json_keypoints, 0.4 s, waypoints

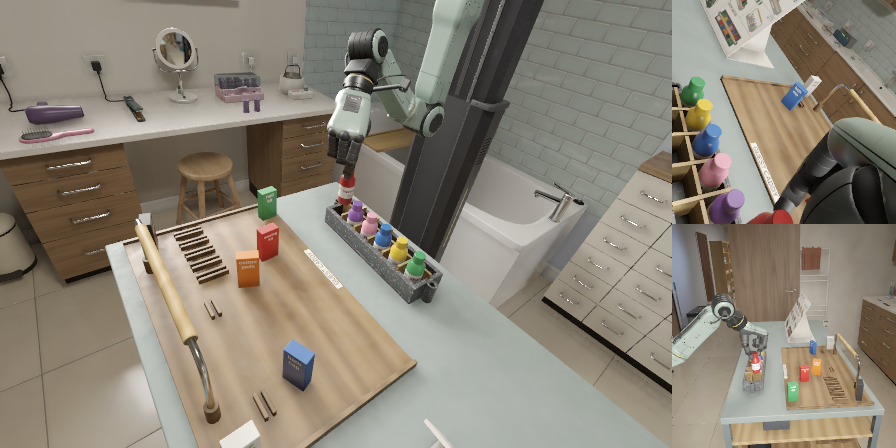R 463 83 166, 0 0 -100, 82 57 0, 8, tips 19 37 149, 21 74 150, 8 54 76, -14 51 67. Base. Camera 966 550 527, -57 -55 -61, -75 65 12
{"arm": {"points": [463.0, 82.3, 285.6, 451.2, 74.9, 165.6, 474.1, 90.6, 165.6], "thumb": [19.1, 36.9, 148.6], "index": [21.0, 73.8, 149.9], "middle": [8.0, 53.7, 75.8], "ring": [-13.7, 50.8, 67.3]}, "base": [0.0, 0.0, 0.000]}

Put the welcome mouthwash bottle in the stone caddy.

{"arm": {"points": [463.0, 82.2, 256.5, 455.0, 76.8, 136.5, 471.6, 88.0, 136.5], "thumb": [20.3, 46.5, 145.4], "index": [23.0, 64.4, 147.2], "middle": [7.9, 53.7, 75.7], "ring": [-13.6, 50.4, 67.9]}}
